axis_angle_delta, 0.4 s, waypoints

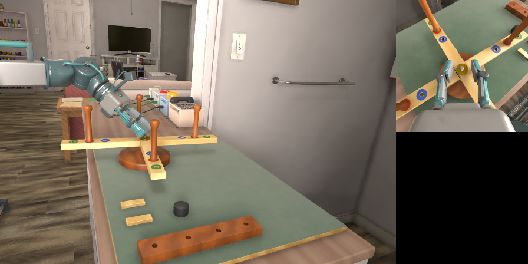R 796 58 109, 64 -47 -61, -59 -81 0, 41. Camera 623 -685 353, 40 86 -31, 91 -40 7

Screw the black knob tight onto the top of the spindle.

position: 4.7 -4.6 2.5; rotation: 0.60 0.80 0.06 8.8; gripper: 4.6
